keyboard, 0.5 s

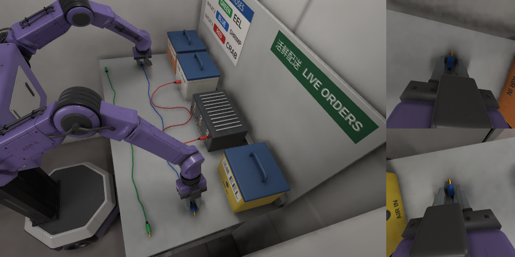R 89 770 232, 15 91 -39, -93 0 -36, 30. L -211 771 1038, -15 91 39, 94 1 35, 30. Base. Camera 797, 9 80 60, 99 -12 0

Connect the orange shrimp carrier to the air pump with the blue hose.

R> f3 w1 x30 L> f3 x30
